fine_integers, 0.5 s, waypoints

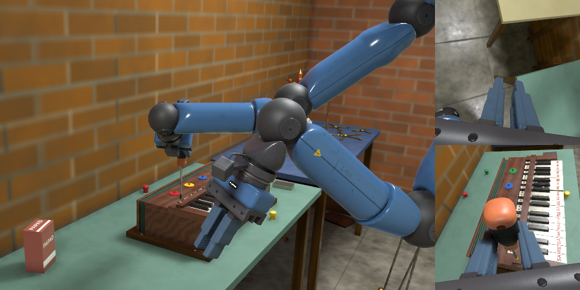R 645 -305 297, -16 -79 -59, -98 20 0, 31. L 576 305 322, 46 8 -88, 58 -78 23, 15. Base. Camera 598 987 677, -4 -96 -27, -100 3 4
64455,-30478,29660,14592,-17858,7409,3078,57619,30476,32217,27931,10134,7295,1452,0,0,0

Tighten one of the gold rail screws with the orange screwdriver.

64073,-30841,31569,15783,-17112,7981,0,57621,30477,32214,27929,10133,7301,1452,-1,12,0
